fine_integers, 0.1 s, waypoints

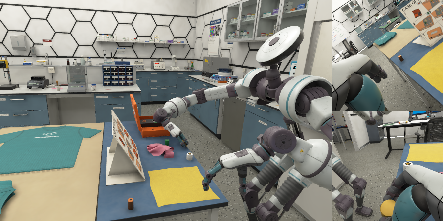R 546 -256 828, -61 -3 -79, -6 100 0, 33, tips 22 31 153, 30 84 154, 6 87 154. L 589 442 970, 18 -3 -98, -97 14 -18, 119, tips 22 14 152, 30 -130 154, 6 -130 154. Base. Camera 931 1057 1445, -18 -94 -28, -98 18 3
54557,-25581,82829,703,-24801,238,3341,2198,3139,15250,2998,8359,15400,595,8681,15401,58949,44180,96987,-19757,22845,-2089,11900,2155,1360,15192,2990,-12960,15360,580,-13011,15448,0,0,0

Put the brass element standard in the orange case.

54597,-25563,82826,614,-24846,250,1924,2301,5443,14646,2976,6963,14999,576,7758,15147,58960,44186,96971,-19718,22860,-2033,11900,2155,1360,15192,2990,-12958,15360,580,-13010,15448,1,0,0
